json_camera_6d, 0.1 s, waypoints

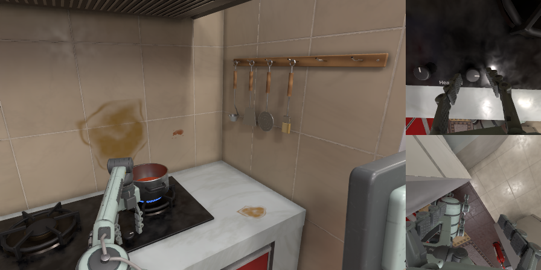R 672 125 665, 1 96 29, 97 6 -24, 116. L -246 326 777, 1 96 29, 70 -21 68, 60. Camera 577, -1 -96 -29
{"right": {"position": [0.672, 0.125, 0.665], "rotation": [0.248, -0.287, 0.925, 0.969, 0.064, -0.240], "gripper": 0.116}, "left": {"position": [-0.246, 0.326, 0.777], "rotation": [-0.712, -0.196, 0.675, 0.702, -0.214, 0.679], "gripper": 0.060}}

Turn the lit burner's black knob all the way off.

{"right": {"position": [0.671, 0.125, 0.665], "rotation": [0.248, -0.287, 0.925, 0.969, 0.064, -0.240], "gripper": 0.116}, "left": {"position": [-0.246, 0.326, 0.777], "rotation": [-0.712, -0.202, 0.673, 0.703, -0.223, 0.676], "gripper": 0.060}}
